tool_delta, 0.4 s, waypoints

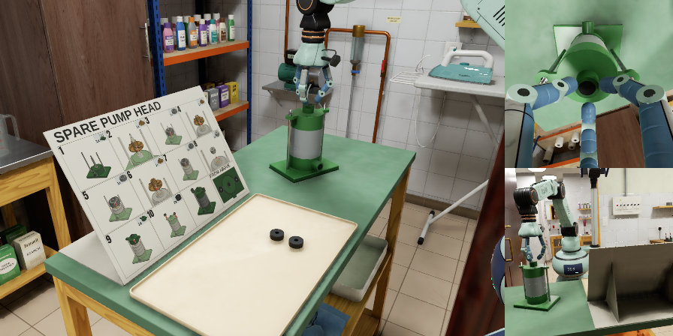R 157 282 1075, 0 100 0, -100 0 -4, 29, tips 0 -23 146, 19 11 146, -20 11 145. Base. Camera 1296, 0 42 91, 100 -1 0

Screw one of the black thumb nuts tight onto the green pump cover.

R576525483487486493523t500489501i510506501m489506501 B500500500
